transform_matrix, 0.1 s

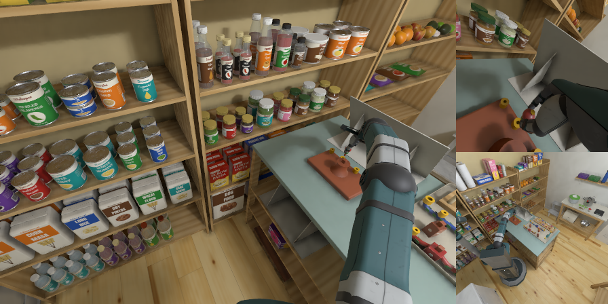R 832 -181 117, 5 16 -99, 89 -46 -3, 12, tips 15 28 124, 15 65 125, 6 45 64. Base. Head 13 44. Camera 20 192 782, 70 17 -70, 23 -97 0
matrix: 0.462 0.885 0.054 0.832 0.872 -0.464 0.157 -0.181 0.164 -0.025 -0.986 0.117; gripper: 0.012; thumb: 0.015 0.028 0.124; index: 0.015 0.065 0.125; middle: 0.006 0.045 0.064
base: 0.000 0.000 0.000
head: 0.233 0.774

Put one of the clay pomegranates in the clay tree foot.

matrix: 0.463 0.885 0.055 0.832 0.871 -0.465 0.155 -0.182 0.163 -0.024 -0.986 0.115; gripper: 0.000; thumb: 0.016 0.036 0.122; index: 0.016 0.058 0.124
